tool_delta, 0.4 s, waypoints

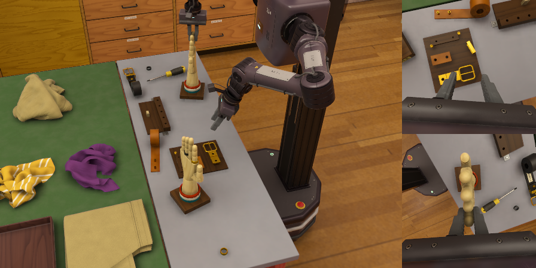R -27 1029 1752, 0 100 0, -100 0 8, 15. L 58 1150 1341, -43 90 3, 6 0 100, 46. Camera 1295, 0 67 74, 100 -1 0

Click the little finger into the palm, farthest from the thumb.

R500500525500500500485 L500500500500500500500
